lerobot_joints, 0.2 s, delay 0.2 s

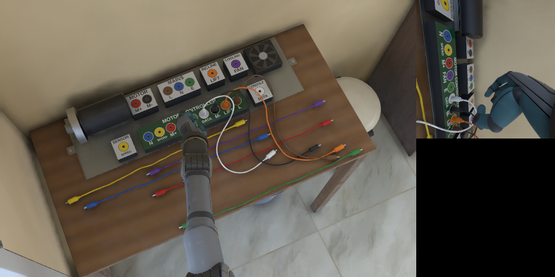R joints -18 34 -31 93 25 0 -55, 648 -118 142, 29 -59 -75, 94 31 12, 10, tips 14 23 90, 14 56 91, 6 37 62. Torso joints 493. Base. Camera 153 65 1424, 32 -14 -94, -41 -91 -1
{"j1.pos": -17.6, "j2.pos": 34.0, "j3.pos": -31.0, "j4.pos": 93.4, "j5.pos": 25.3, "j6.pos": -0.2, "j7.pos": -55.4, "grip.pos": 13, "thumb_x.pos": 14.3, "thumb_y.pos": 23.3, "thumb_z.pos": 90.0, "index_x.pos": 14.4, "index_y.pos": 55.5, "index_z.pos": 91.2, "middle_x.pos": 5.7, "middle_y.pos": 36.8, "middle_z.pos": 61.5, "t1.pos": 492.7, "forward.pos": 0.0, "left.pos": 0.0, "turn_left.pos": 0.0}

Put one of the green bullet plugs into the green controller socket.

{"j1.pos": -9.6, "j2.pos": 17.7, "j3.pos": -20.5, "j4.pos": 107.6, "j5.pos": 30.9, "j6.pos": 8.2, "j7.pos": -53.7, "grip.pos": 13, "thumb_x.pos": 14.5, "thumb_y.pos": 23.2, "thumb_z.pos": 89.9, "index_x.pos": 14.2, "index_y.pos": 55.5, "index_z.pos": 91.1, "middle_x.pos": 5.7, "middle_y.pos": 36.9, "middle_z.pos": 61.7, "t1.pos": 492.7, "forward.pos": 0.1, "left.pos": -0.1, "turn_left.pos": 0.0}
